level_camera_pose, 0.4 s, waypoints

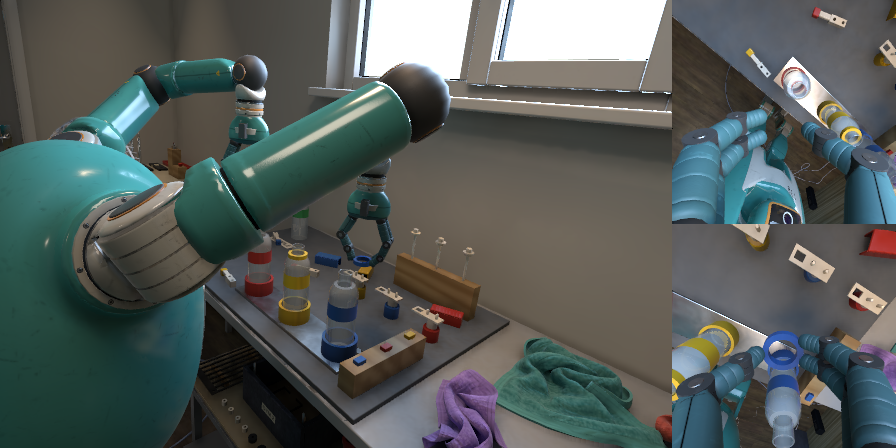R 87 323 795, 1 100 -1, 95 -2 -31, 33, tips 0 -28 145, 12 22 146, -12 22 146. L -187 205 906, -1 100 1, 98 1 -18, 34, tips 0 26 145, 12 -25 147, -12 -25 146. Base. Camera 510, 2 31 95, 100 -8 0
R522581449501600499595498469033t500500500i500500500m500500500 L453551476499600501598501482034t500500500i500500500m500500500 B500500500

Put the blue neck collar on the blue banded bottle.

R515571431506599511595498469018t500513497i500492498m500491497 L460566496499600500600501503052t500509500i500491500m500491500
